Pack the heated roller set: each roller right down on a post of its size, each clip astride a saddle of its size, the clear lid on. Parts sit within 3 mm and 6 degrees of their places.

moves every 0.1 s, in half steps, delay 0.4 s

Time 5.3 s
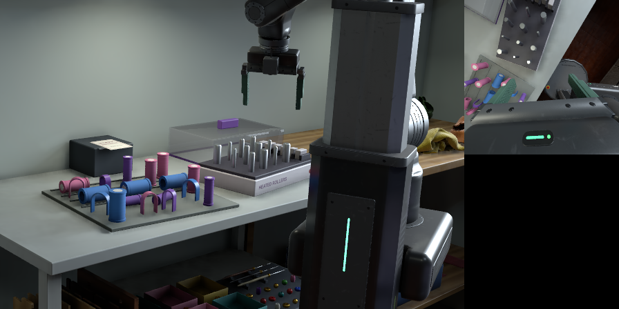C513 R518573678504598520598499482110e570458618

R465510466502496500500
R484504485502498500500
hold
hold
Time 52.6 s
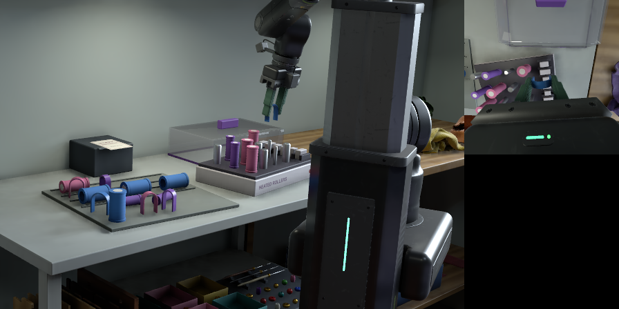C513 R526591747483598512560501580039e552476668

R500500498
hold
hold
hold
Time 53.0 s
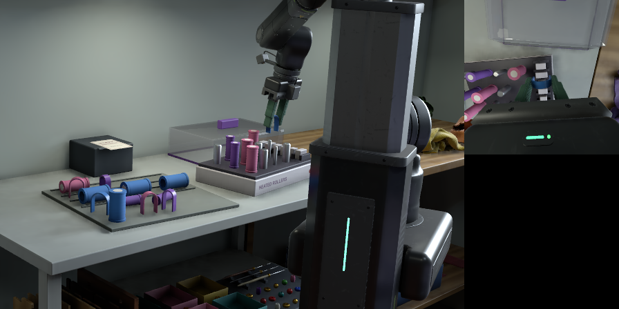C513 R527596747483598512558500581039e551478671

hold
R501498496
R501498494
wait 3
R500510500
R500524500502500500500
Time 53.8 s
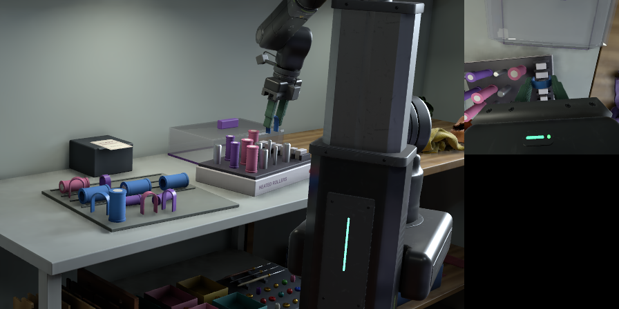C513 R527596747483598512559500581039e551478671

R500532498
R500532498
R500530498
R500528498
R500524498
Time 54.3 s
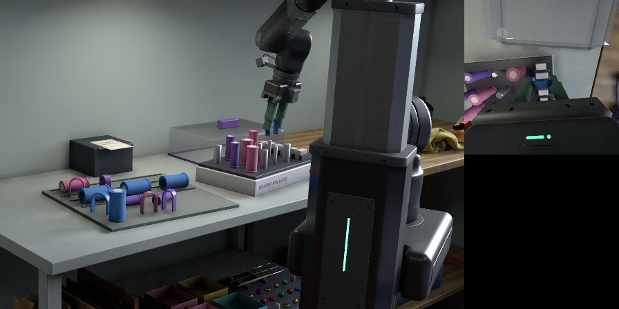C513 R526600747483598512558500581039e550480673

R503528496
R503532496500502500500
R503530496
R503520496
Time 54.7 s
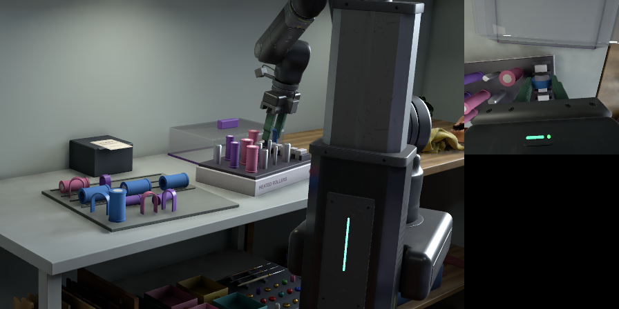C513 R526605747482598513558500581039e549482676

hold
hold
R503508496
R503502496498500500510
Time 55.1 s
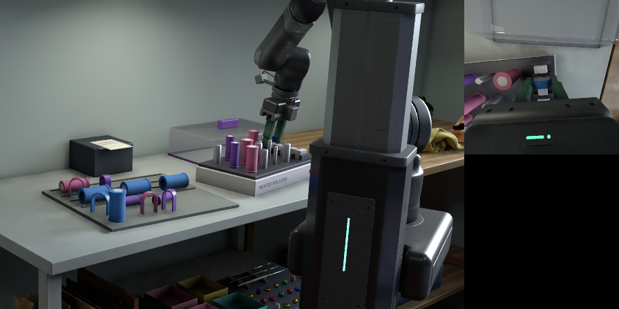C513 R526609747482597514559500581039e548484677

R503500496
hold
hold
hold
hold
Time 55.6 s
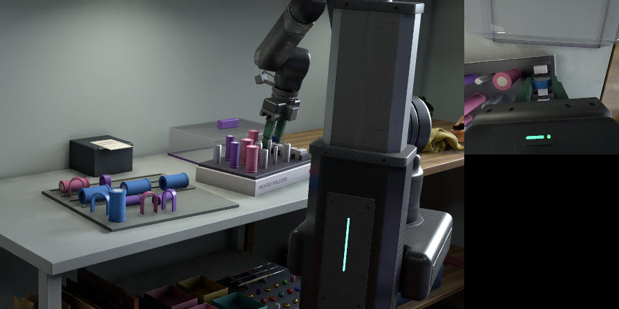C513 R526609747482598513559500581039e548483677

R500468500
R500438498500500500492
R497414491
R493404483
R479418458500502500500
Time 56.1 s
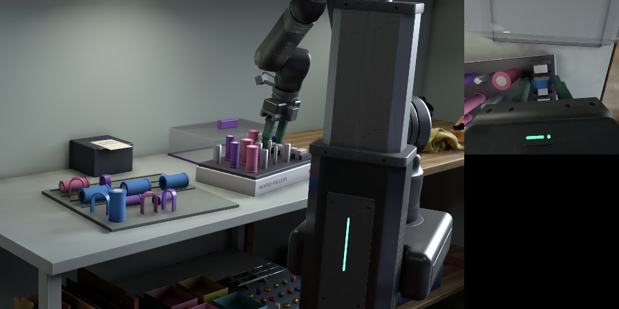C513 R526609747482598513559500581049e549483676

R462444433500506500500
R451478415500508500500
R446502408500508500500
R447514406500508500500
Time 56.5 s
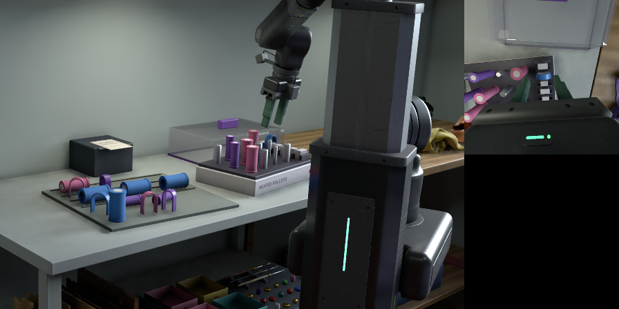C513 R525590745482598513559500580041e552474664

R449516406500508500500
R449516406498508500500
R449516406498508500500
R449514406500508502500
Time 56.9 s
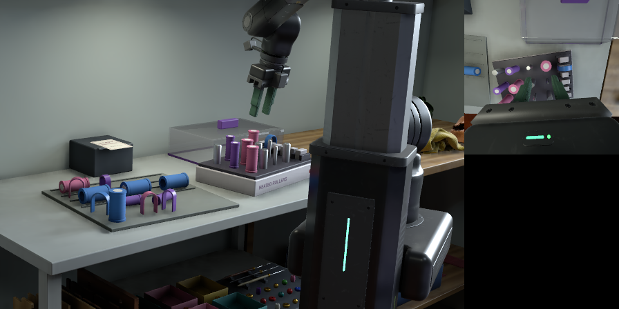C513 R514587726484598514564500577041e550468651

R447514406500508502500
R446516408498508500500
R448516408498508500500
R448516408500508502500
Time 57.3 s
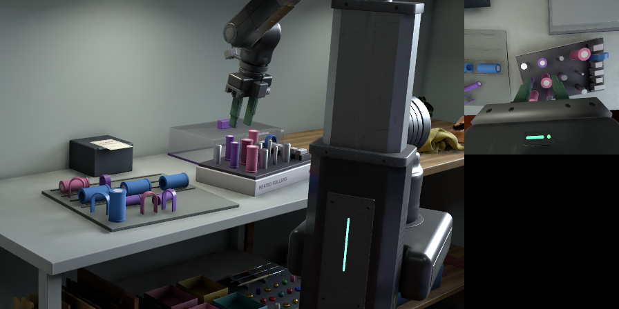C513 R502590706485598515569499573041e546466641

R448516408500508502500
R448516408498508500500
R448516408498508500500
R448516408500510502500
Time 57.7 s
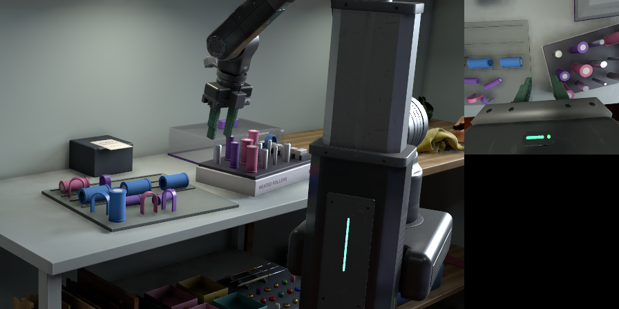C513 R490594685486598516573499568041e541466633

R448516408500510502500
R446516408498508502500
R446516408498508502500
R450518411498508500500
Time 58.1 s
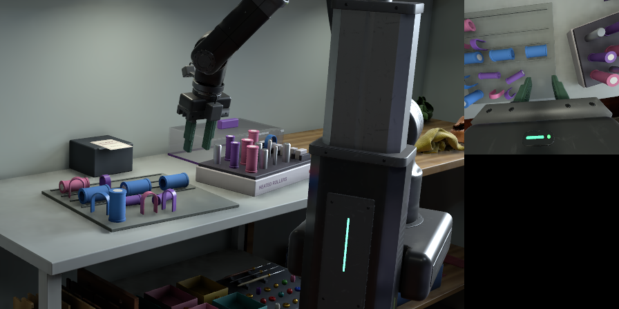C513 R479598665487598517578499563041e534468624

R453520417498506500500
R465524440498506502500
R481526466
R494522487
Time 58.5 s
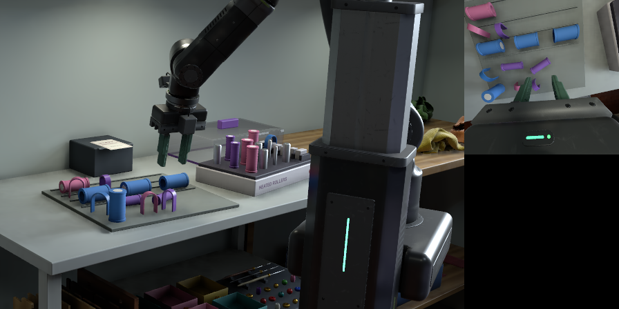C513 R467601644488598518582500558041e525471615

R501518496
R502510500500500500500
R502502502
hold
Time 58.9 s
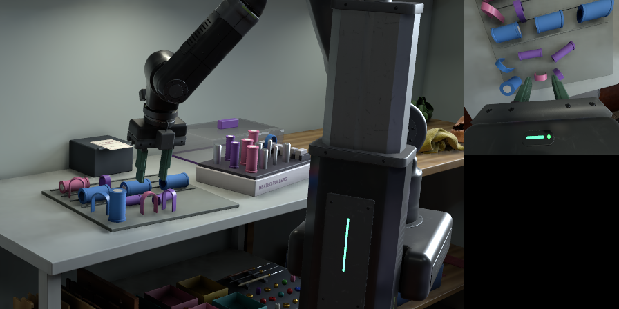C513 R460607633489598517584500555041e519475610

hold
hold
hold
R503500505
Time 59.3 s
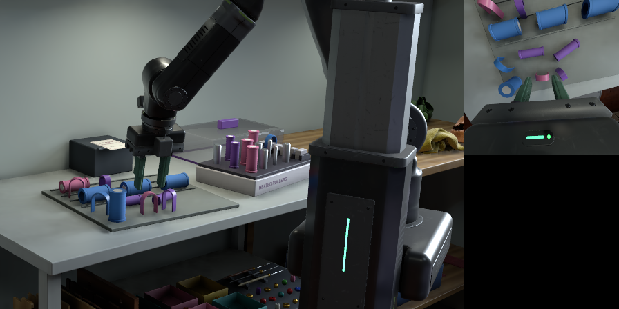C513 R460609632489598517584500555041e518476610

hold
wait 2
R502510500500504500500
R502524500500506500500
R500534500
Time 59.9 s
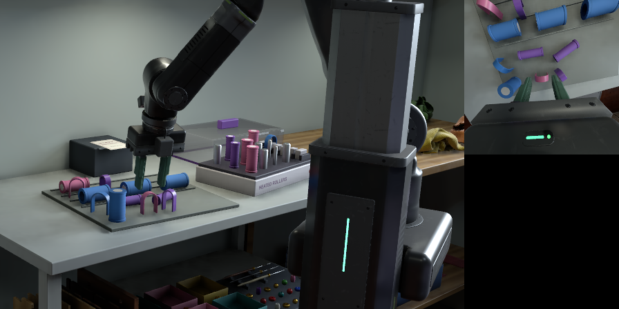C513 R460609633489598517584500555041e518476610

R502536500
R502530502
R502522502
R504512501
hold
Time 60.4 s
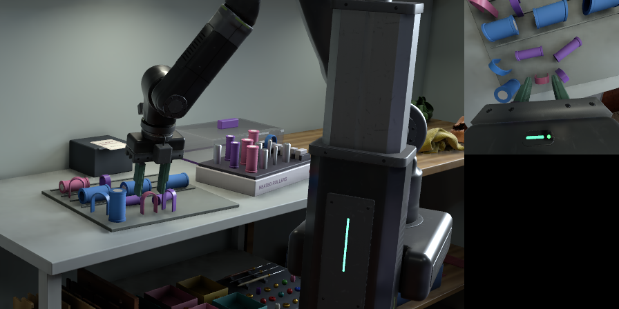C513 R460615633489598518585500553041e512480610

hold
R502498500500500502460
hold
hold
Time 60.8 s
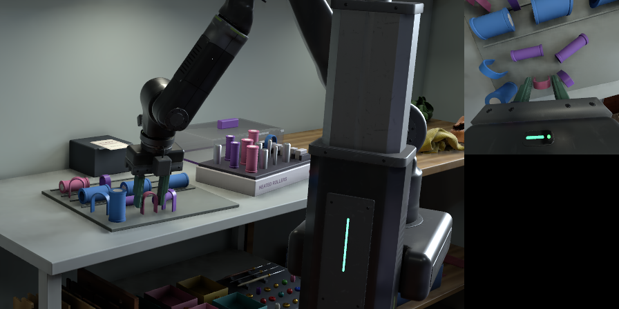C513 R460619633489598518585500553041e510482610

hold
hold
hold
hold
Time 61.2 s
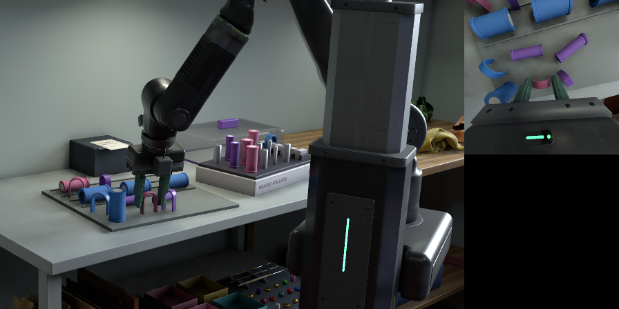C513 R460619633489598518585500553040e510482610

hold
R503472505
R506444511
R517424529500498500500
R527418547500496498500
R538428567500494498500
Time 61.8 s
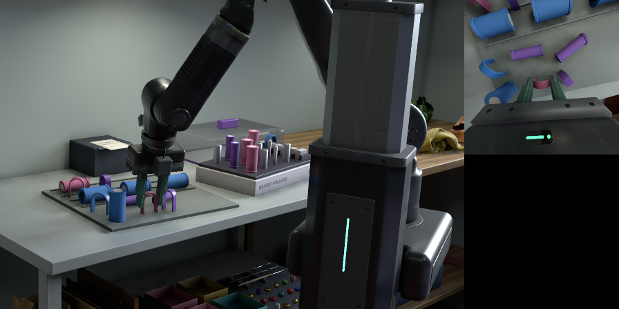C513 R460617633489598518585501553033e512480610

R543446580500492500500
R548464589500492500500
R550474591502492500500
R549478593502492500500
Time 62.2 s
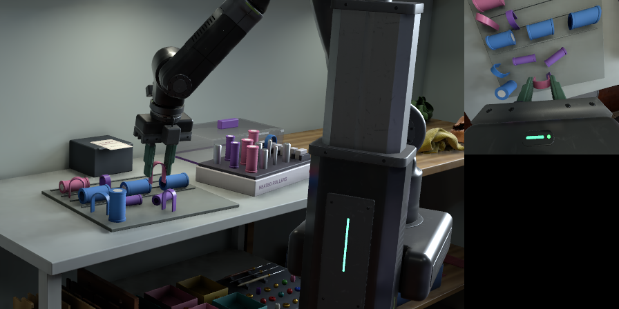C513 R465600643488598517583500555033e526471616

R551482594502492498500
R551484594500492498500
R551484594500490500500
R551482596502490500500
